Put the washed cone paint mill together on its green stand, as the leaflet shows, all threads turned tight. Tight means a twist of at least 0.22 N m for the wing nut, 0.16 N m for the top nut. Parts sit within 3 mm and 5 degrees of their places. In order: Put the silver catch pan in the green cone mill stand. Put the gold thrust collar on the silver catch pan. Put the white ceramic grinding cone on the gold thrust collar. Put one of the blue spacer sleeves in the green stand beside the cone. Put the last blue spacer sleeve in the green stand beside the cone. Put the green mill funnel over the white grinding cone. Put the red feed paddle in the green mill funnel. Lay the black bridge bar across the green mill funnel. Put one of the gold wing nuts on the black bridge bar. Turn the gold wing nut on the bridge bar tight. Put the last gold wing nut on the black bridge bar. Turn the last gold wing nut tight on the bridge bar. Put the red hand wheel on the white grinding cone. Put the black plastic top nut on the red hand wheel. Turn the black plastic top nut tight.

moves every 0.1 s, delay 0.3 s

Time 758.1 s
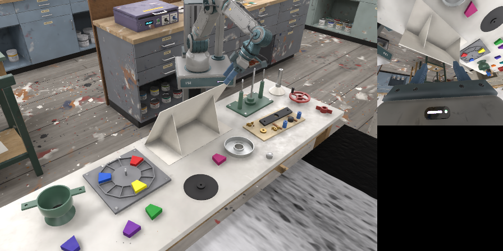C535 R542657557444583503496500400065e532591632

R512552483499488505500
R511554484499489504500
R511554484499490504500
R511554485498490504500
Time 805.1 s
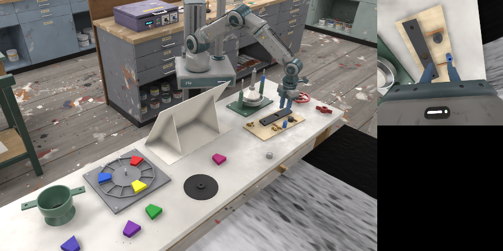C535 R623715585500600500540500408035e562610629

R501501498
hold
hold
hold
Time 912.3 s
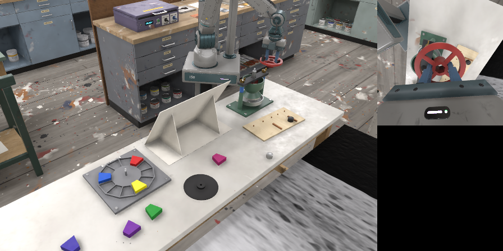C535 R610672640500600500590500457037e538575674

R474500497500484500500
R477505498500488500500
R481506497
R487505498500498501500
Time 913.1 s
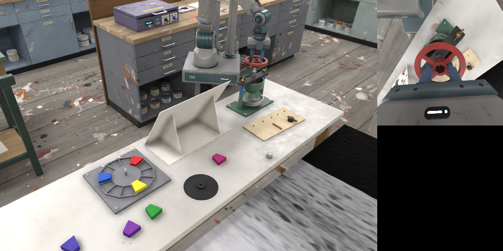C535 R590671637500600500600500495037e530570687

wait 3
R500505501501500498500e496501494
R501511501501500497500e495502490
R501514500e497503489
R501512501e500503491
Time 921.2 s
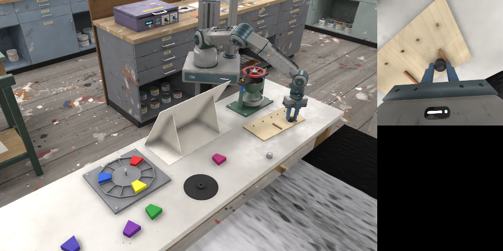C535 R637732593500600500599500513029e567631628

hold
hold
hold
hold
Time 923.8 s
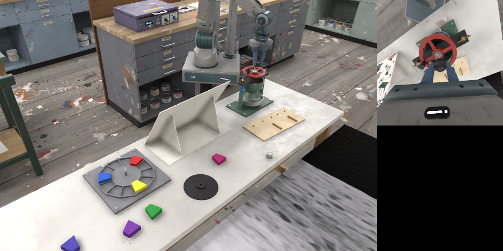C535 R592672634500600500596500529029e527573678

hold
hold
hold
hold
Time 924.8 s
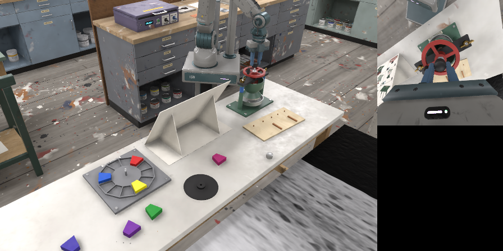C535 R590674637500600500596500529029e527572681

hold
hold
hold
R500502500
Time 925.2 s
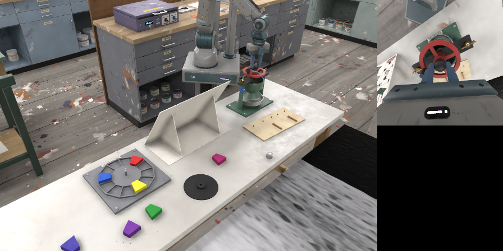C535 R590678637500600500595500530029e527573678

R500504500
hold
hold
R500502500500523499500
R500502500499546499500
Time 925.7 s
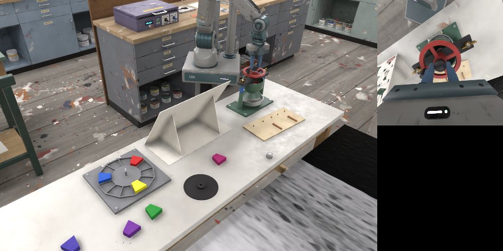C535 R590678637500600500596500530029e527573677

R500502500499557499500
R501502500499558499500
R501502500499558499500
R501502500499558499500
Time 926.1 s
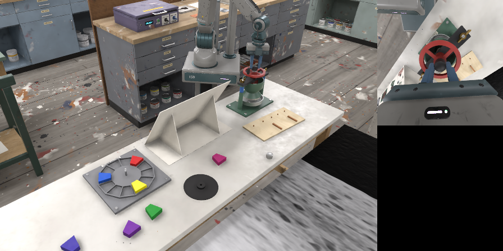C535 R590678637500600500599500489029e529572679

R501501500499558499500
R501501500499558498500
R501501500498558498500
R501501499498558499500
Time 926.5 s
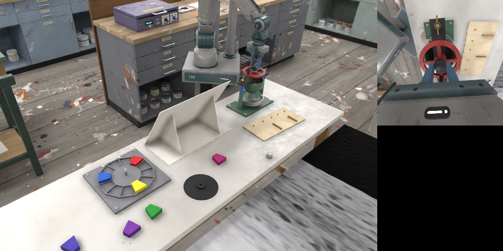C535 R590679637499600500559501419029e532572682

R501501499499558499500
R501501499499559499500
R501501499498559500500
R501501499498558500500
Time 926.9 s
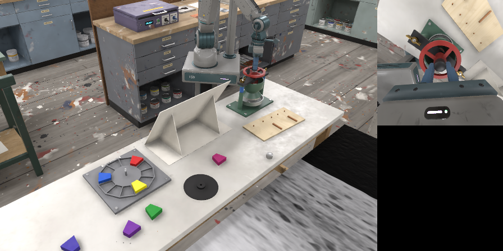C535 R590679637500600501481501402029e534571684

R501501499499558500500
R501501499499558499500
R501501499499558499500
R501501499499558500500
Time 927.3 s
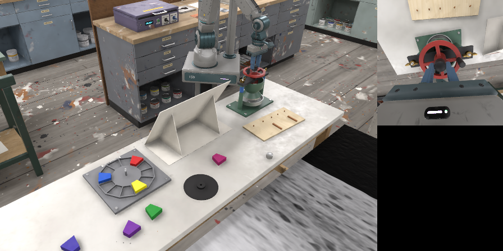C535 R590679637500600501414500448029e535571686

R501500499499558500500
R501500499499558499500
R501500499499558499500
R500500499499558499500
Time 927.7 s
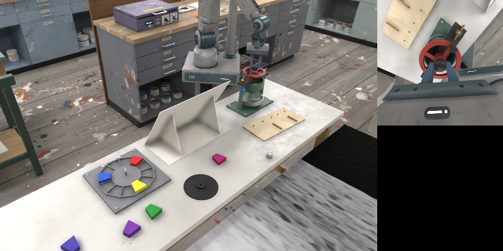C535 R590679637500600501404500528029e536571687

R500500499499558499500
R500500499499554500500
R500500499499535500500
hold
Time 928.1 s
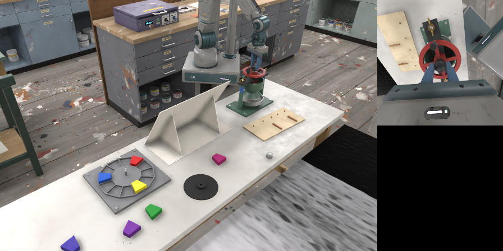C535 R590679637500600501456499590029e537571688

hold
hold
R500500499499500500513
hold
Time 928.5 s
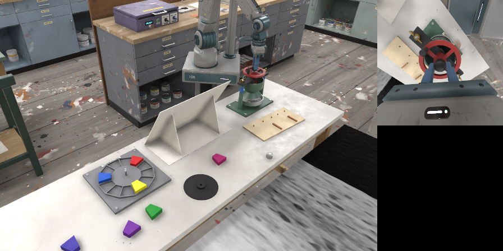C535 R590679637500600501496499600029e538571688

hold
R500500501
R500500501500488500500
R500500500500467500500
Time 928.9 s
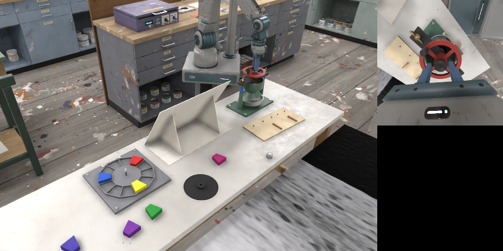C535 R590679637500600501496499600042e538571688

R499501500500451500500
R499501500500445500500
R500501500500444501500
R500500500500444501500
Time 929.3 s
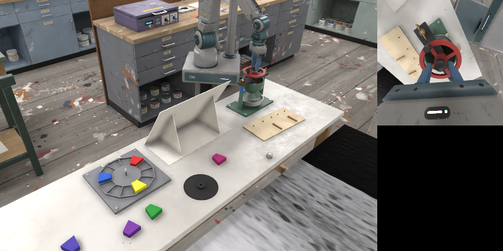C535 R590679637500600500467500594042e538571688

R500500500501444501500
R500500500501444500500
R500501500501444500500
R499501500500444501500
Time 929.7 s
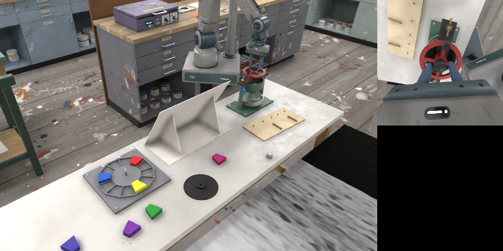C535 R590679637500600500409500541042e537571688

R500500500500444501500
R500500500500444500500
R500501500501445500500
R499501500501445501500
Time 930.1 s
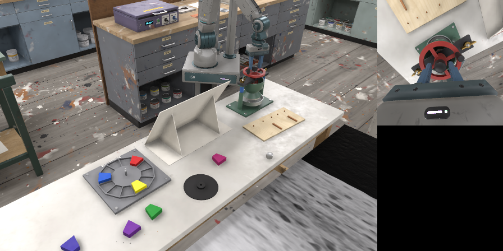C535 R590680637500600500407500462042e536571686

R500501500500444501500
R500500500500444501500e494501494
R500500500500444501500
R499500499501445500500
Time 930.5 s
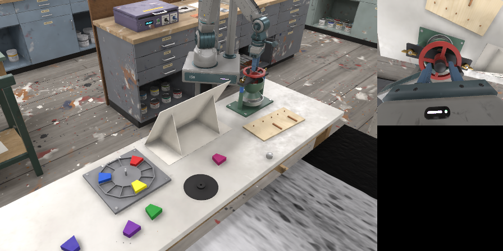C535 R590680637500600500462500407042e535571685

R500501500501445500500
R500501501501444501500
R500501500500444501500
R500501500500444500500
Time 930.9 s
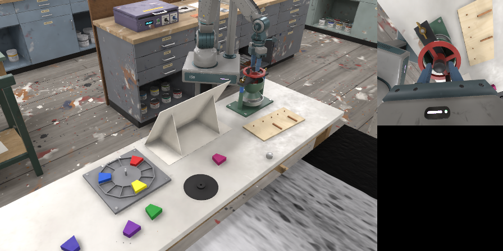C535 R590680637500600500541500409042e533571683

R499500500501444500500
R499500500501444501500e490504488
R500501500500445501500
R500501500500445500500
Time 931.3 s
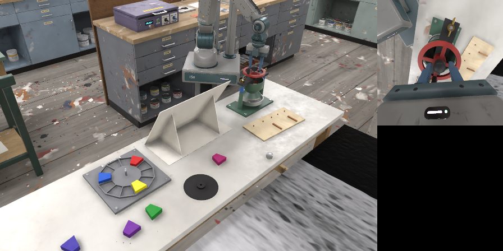C535 R590680637500600500594500467042e531572680

R500501500501456500500
R500500500501478500500
R500500500500494500500
hold
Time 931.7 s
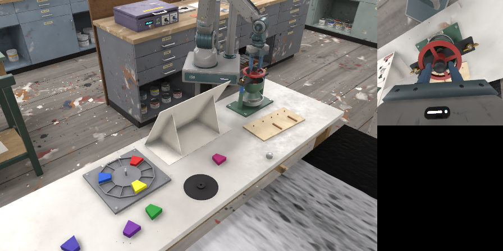C535 R590680637500600500590500543042e527574675

R500500500500500500460
R500500499500501500460
R500500500500501500469
R500500500500500500500
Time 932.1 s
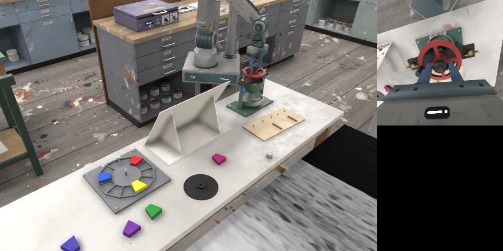C535 R590680637500600500585500553042e525574674

R500500500500512500500
R500500500500533500500
R500500500499549500500
R500500500499555499500
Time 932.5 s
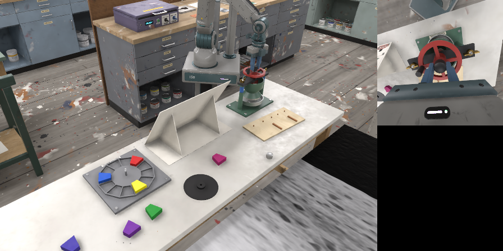C535 R590680637500600500585500552030e525574674

R500499500499556499500
R501499500499556499500
R501499500499556499500
R501499500499556499500
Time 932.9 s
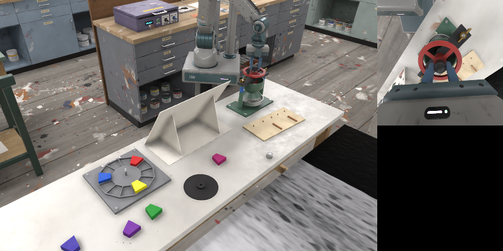C535 R590680637500600500599500485030e529573678

R501499500499556499500
R501499500498556499500
R501499500498555499500
R501499499498555499500
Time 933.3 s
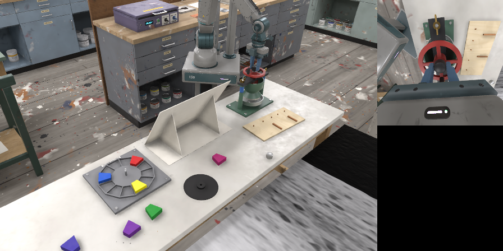C535 R590681637500600501558501418030e532572681

R502499499498556499500
R502499499498556499500
R502499499498556499500
R501499499498556500500
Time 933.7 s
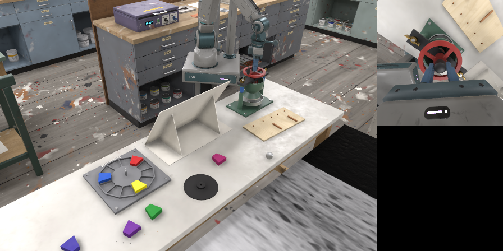C535 R590681637500600501481501402030e534572683

R501499499498555500500
R501499499498555500500
R501498499498556500500
R501498499499556500500
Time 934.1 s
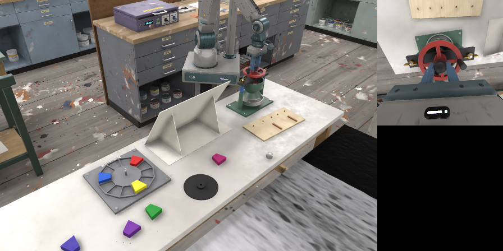C535 R590681637500600501416501446030e536571685

R501498499499556500500
R501498499499556500500
R501498499499556500500
R500498499499556500500
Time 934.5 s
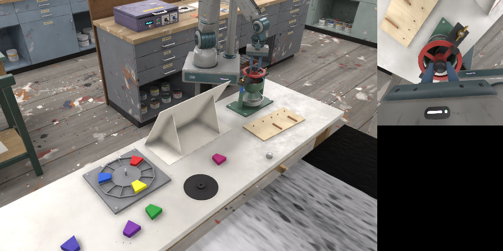C535 R590681637500600501403500522030e537571686

R500498499499556500500
R500498499499555500500
R500498499499543500500
R500498499499523500500
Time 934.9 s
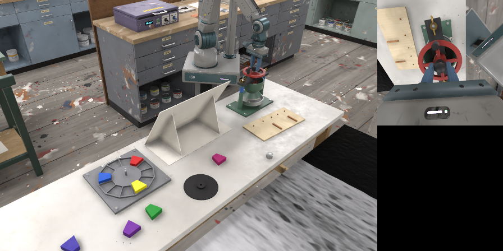C535 R590681637500600501449499586030e538571687

hold
hold
hold
R500498499499499500513
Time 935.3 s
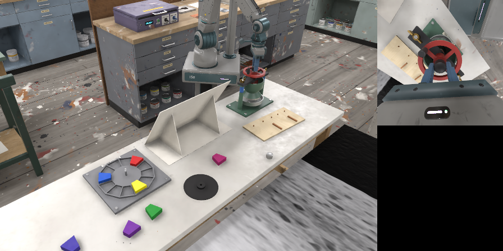C535 R590681637500600501496499600030e539571687

hold
hold
hold
R500500501500488500500
R500500501500467500500
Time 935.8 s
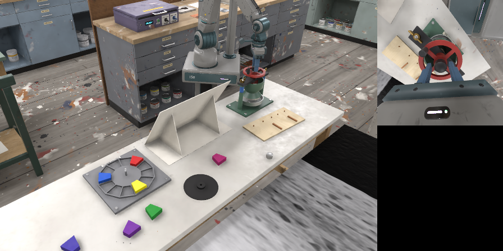C535 R590681637500600501496499600043e539571688

R499500500500451501500
R499501500500445501500
R500501500500444500500
R500500500500444500500
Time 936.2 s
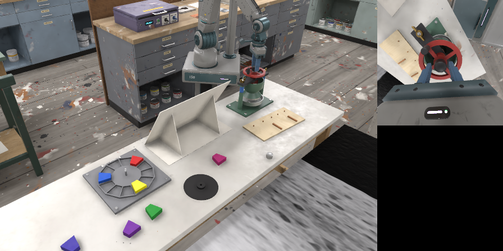C535 R590680637500600500476500597043e538571688

R499499500500444501500
R499500500501444501500
R500500500501444501500
R500500500501444501500
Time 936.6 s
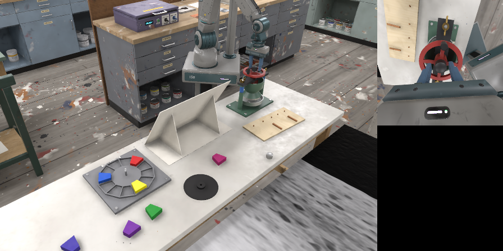C535 R590681637500600500413500550043e537571687

R500500500500444500500
R500500500500445500500
R500500500500445501500
R500500500501444501500
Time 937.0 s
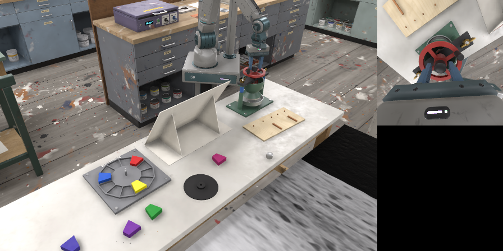C535 R590681637500600500404500472043e537571686

R500500500501444501500
R499500500501444500500e494501494
R500500500500444500500
R499500500500444501500
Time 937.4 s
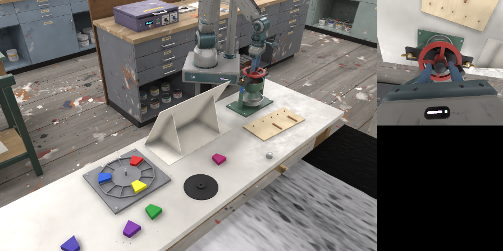C535 R590681637500600500454500411043e535571685

R500500500500444501500
R500501500501445501500
R499501500501445500500
R500500500501444500500
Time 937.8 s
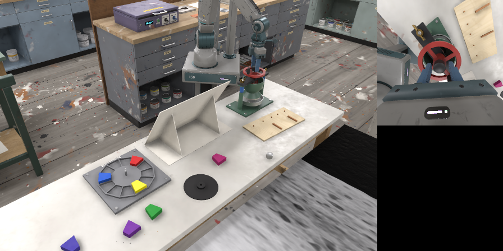C535 R590680637500600500532500405043e533572683

R500500500500444500500e490503490
R500500500500444501500
R499500500501445501500
R500500500501445501500
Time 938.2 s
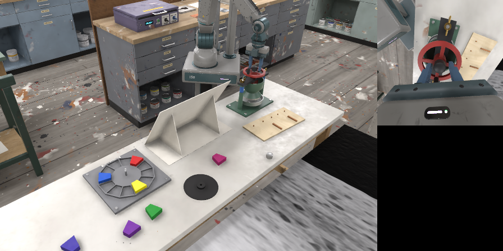C535 R590681637500600500590500457043e531572680

R500501500500456500500
R500500500500478500500
R500500500500494500500
R500500500
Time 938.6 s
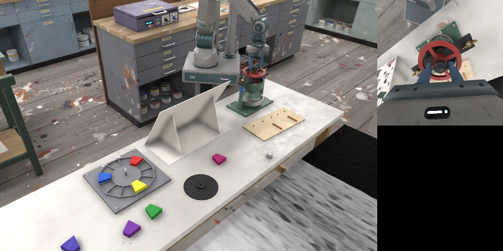C535 R590681637500600500594500535043e527574675

R500500500500500500460
R500499500500501500460
R500500500500501500469
hold
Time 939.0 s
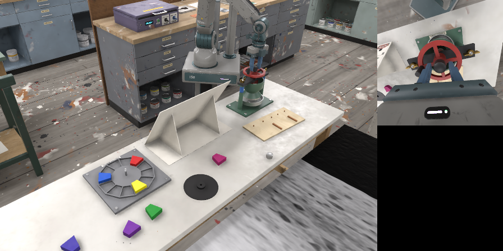C535 R590681637500600500584500553043e525574673

R500500500500512500500
R500500500500533499500
R500499500499549499500
R500499500499555499500
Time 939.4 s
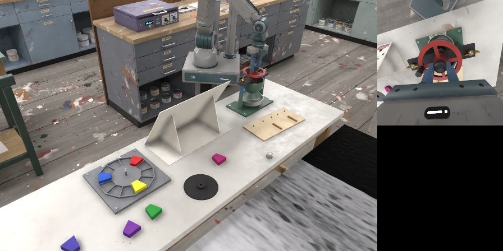C535 R590681637500600500585500553029e525574673

R500499500499556499500
R501499500499556499500
R501499500499556499500
R501499500499555499500
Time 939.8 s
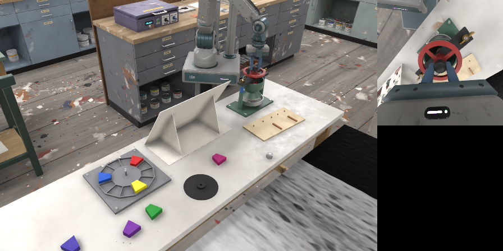C535 R590681637500600500600500495029e529573678

R501499500499555499500
R502499500498556499500
R502499500498556499500
R502498500498556499500
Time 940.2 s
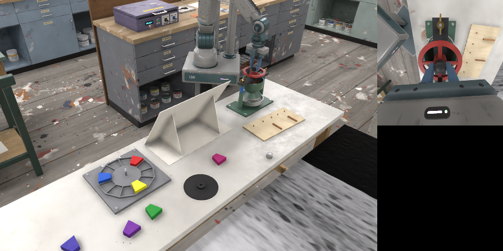C535 R590681637499600501566501425029e532572681

R502498499498556499500
R502498499498556499500
R502498499498556499500
R502498499498555499500
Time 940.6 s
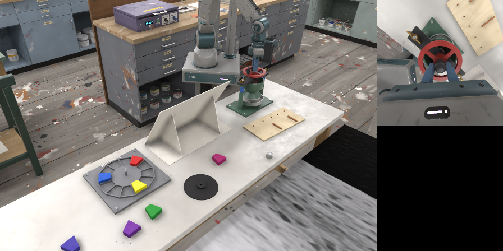C535 R590681637499600501491501400029e534572683

R502498498498555500500
R501498498498556500500
R501498498498556500500
R501498498499556500500
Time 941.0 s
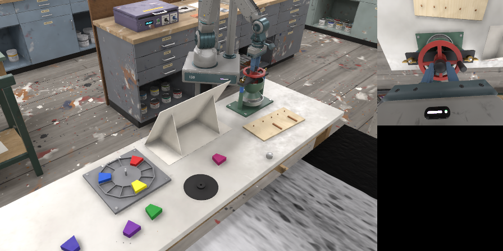C535 R590681637500600501422501437029e536571685

R501498498499556500500
R501498498499556500500
R501498499499556500500
R500498499499556500500
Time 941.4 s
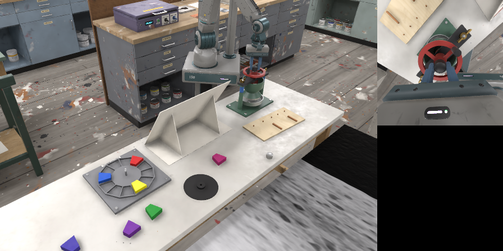C535 R590681638500600501400500503029e537571686

R500498499499555500500
R500498499499555500500
R500498499499544500500
R500498499499523500500
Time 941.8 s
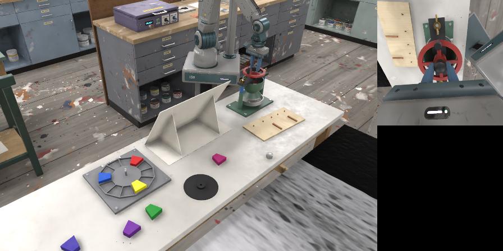C535 R590681637500600501433499574029e538571687

hold
hold
R500498499499500500513
hold
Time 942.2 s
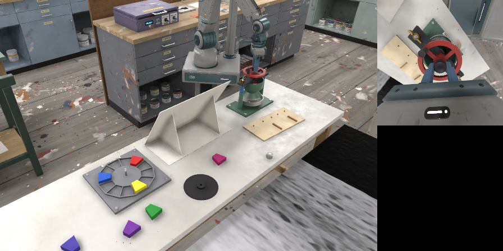C535 R590681637500600501496499600029e539571687

hold
hold
R499500501500496500500
R499500501500477500500
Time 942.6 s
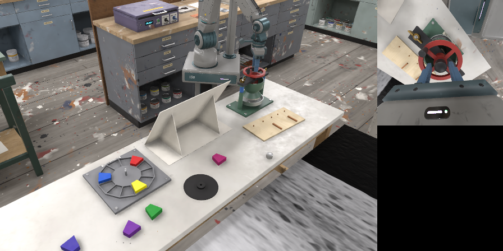C535 R590681637500600501497499600042e539571688

R500500500500457500500
R500500500500446501500
R500500500500444501500
R499500500500444500500
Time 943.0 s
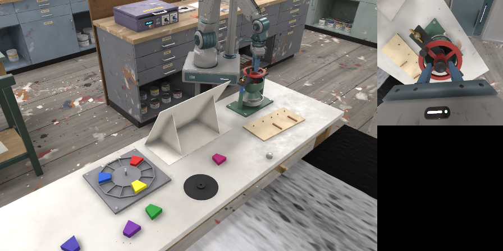C535 R590681637500600500484500599042e538571688

R499500500501445500500
R500500500501445501500
R500500500500444501500
R500500500500444500500
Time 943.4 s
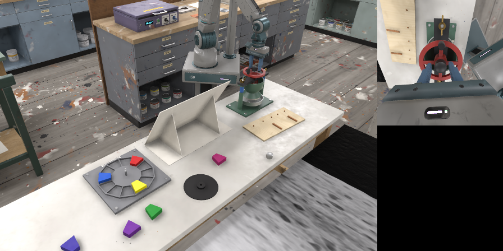C535 R590681637500600500419500558042e538571687

R500500500500444500500
R500500500501444501500
R500500500501444501500
R500500500500445501500
